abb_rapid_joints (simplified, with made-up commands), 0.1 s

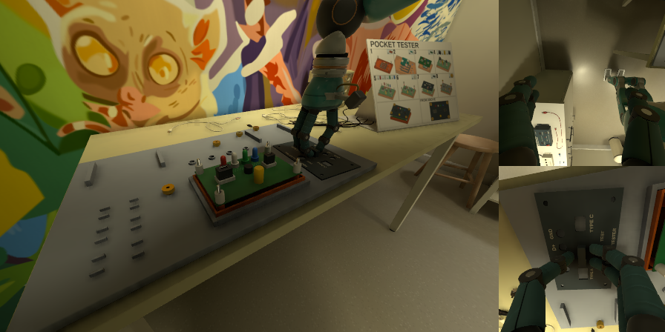R joints 92 95 -88 119 -92 64 141, 416 -364 35, 0 -1 -100, 9 100 -1, 22, tips 0 -20 146, 12 19 146, -12 19 147. L joints 67 131 -28 95 -55 105 -85, 338 506 386, 0 0 -100, 0 -100 0, 126, tips 0 75 145, 12 -74 147, -12 -74 147. Torso joints 398. Base. Head -31 31. Camera 175 -47 207, 73 -44 -51, -52 -86 0
T_ROB_R: MoveAbsJ [92.3,95.4,-88.4,118.7,-92.4,63.9,140.5], v10, fine, tool0;
T_ROB_R: g_MoveTo 22.1;
T_ROB_R: Set_thumb [0.0,-20.3,145.7];
T_ROB_R: Set_index [11.5,18.8,146.4];
T_ROB_R: Set_middle [-11.5,19.0,146.6];
T_ROB_L: MoveAbsJ [67.1,130.8,-28.1,95.1,-54.7,104.6,-85.0], v10, fine, tool0;
T_ROB_L: g_MoveTo 126.1;
T_ROB_L: Set_thumb [0.0,75.1,145.4];
T_ROB_L: Set_index [11.5,-74.1,146.5];
T_ROB_L: Set_middle [-11.5,-74.1,146.5];
Set_torso [397.7];
Set_base [0.0,0.0,0.0];
Set_head [-31.2,31.0];

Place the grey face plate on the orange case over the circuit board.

T_ROB_R: MoveAbsJ [92.0,95.2,-88.5,118.6,-92.7,63.6,140.6], v20, fine, tool0;
T_ROB_R: g_MoveTo 13.5;
T_ROB_R: Set_thumb [0.0,-14.8,145.7];
T_ROB_R: Set_index [11.5,14.3,146.4];
T_ROB_R: Set_middle [-11.5,14.5,146.6];
Set_base [0.0,-0.1,0.0];
Set_head [-31.0,30.9];
